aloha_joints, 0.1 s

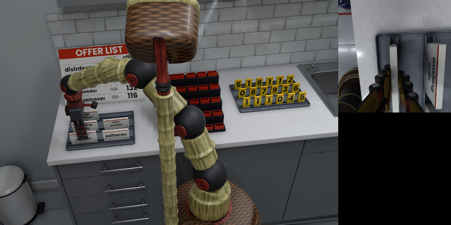R joints -31 23 18 79 0 59 -39, 591 336 60, 0 1 -100, 94 -35 0, 11. Torso joints 150. Base. Camera -664 486 1142, 70 -33 -63, -45 -89 -3
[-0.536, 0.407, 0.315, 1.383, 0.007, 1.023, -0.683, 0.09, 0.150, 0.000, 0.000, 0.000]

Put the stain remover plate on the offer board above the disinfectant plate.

[-0.534, 0.387, 0.294, 1.374, 0.007, 1.074, -0.684, 0.00, 0.150, 0.000, 0.000, 0.000]
